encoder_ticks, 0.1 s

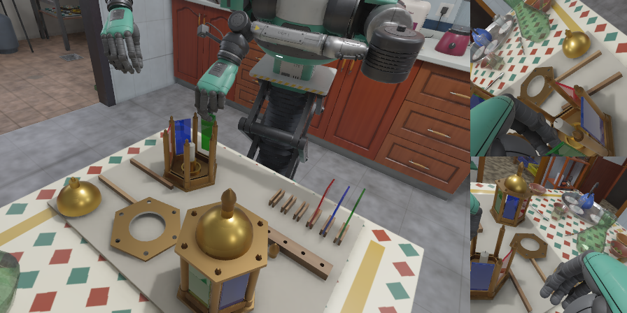R joints 44 99 -36 116 117 -46 -10, 453 -312 245, -2 27 -96, 89 44 10, 30, tips 15 24 124, 21 69 126, 4 69 125, -12 70 122, -28 72 109. L joints 93 12 -91 106 50 -87 88, 447 -103 166, -4 -1 -100, -99 12 4, 0, tips 15 -40 125, 23 -54 125, 5 -53 126, -10 -43 56, -22 -41 51. Torso joints 229. Base. Camera 1015 194 515, -75 -28 -60, -41 91 10
2551,3173,1639,3373,3384,1521,1938,30,15,24,124,21,69,126,4,69,125,-12,70,122,-28,72,109,3111,2190,1012,3251,2618,1062,3049,0,15,-40,125,23,-54,125,5,-53,126,-10,-43,56,-22,-41,51,229,0,0,2048

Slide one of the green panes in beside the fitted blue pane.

2551,3173,1639,3373,3384,1522,1938,30,15,25,124,21,69,126,4,69,125,-12,71,122,-28,72,109,3115,2195,1001,3256,2594,1087,3035,1,16,-58,118,22,-47,122,5,-43,121,-10,-43,56,-22,-41,51,229,0,0,2048
